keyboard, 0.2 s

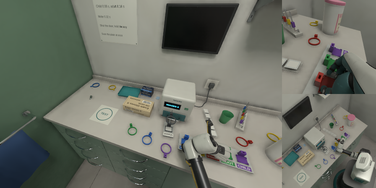R 407 629 290, 18 89 41, 94 -3 -35, 17, tips 15 25 124, 15 69 125, 7 43 73, -10 40 64, -21 39 57. Base. Camera 669, 0 64 77, 100 0 0

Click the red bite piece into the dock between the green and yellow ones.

> d9 f1 s9 k1 l3 middle -1 0 1 ring 0 0 1 little -1 0 1
